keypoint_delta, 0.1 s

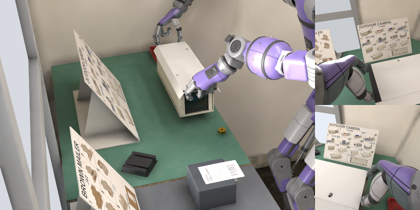R -3 850 1817, 9 91 -41, -99 4 -12, 60, tips 12 10 124, 22 85 125, 6 86 125, -10 41 63. L 92 851 1422, -11 91 40, 94 -3 34, 61, tips 11 -10 124, 22 -85 125, 6 -87 125, -10 -41 64. Base. Camera 959, -3 53 85, 100 6 0

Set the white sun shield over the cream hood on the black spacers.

R500500497504500501495500499t503498500i501500500m500500500r500499501 L500500503505500501496500499t504501500i502500500m500500500r500500500 B500500500
